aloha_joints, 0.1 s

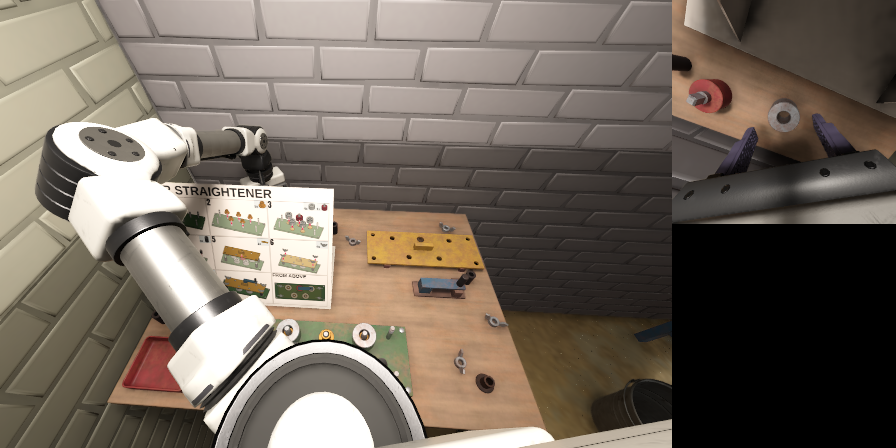R joints -45 114 125 83 54 65 135, 798 114 78, -7 -3 -100, -42 91 0, 77. Torso joints 641. Base. Camera 247 -10 629, 64 -9 -76, -13 -99 0
[-0.778, 1.998, 2.186, 1.442, 0.935, 1.140, 2.359, 0.70, 0.641, 0.000, 0.000, 0.000]

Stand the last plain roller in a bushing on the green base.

[-0.811, 1.877, 2.125, 1.449, 1.088, 1.135, 2.292, 0.70, 0.642, 0.000, 0.000, 0.000]
